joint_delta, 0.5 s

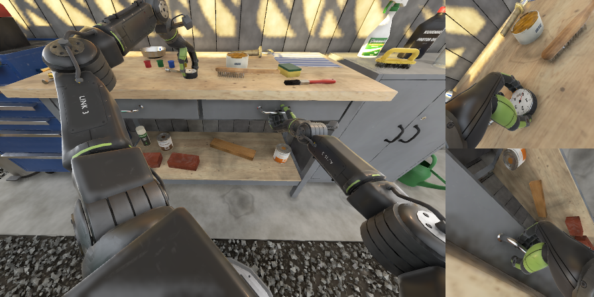R joints 81 -20 -86 33 -94 17 -9, 656 302 805, 53 80 29, 20 21 -96, 18, tips 15 29 124, 21 61 126, 4 63 125, -12 63 122, -28 67 110. L joints -21 114 27 54 109 -70 -4, 457 661 921, 0 -1 -100, -94 -34 1, 55, tips 16 -13 124, 24 -83 125, 6 -83 125, -10 -40 64, -21 -39 58. Torso joints 152. Camera 79 63 1126, 50 52 -69, 72 -70 0

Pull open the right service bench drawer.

R500500498502496500505482t500508500i500489499m500489499r500488500l500488500 L500500500500500500500484t502460489i498522497m500522495r500500495l501500496
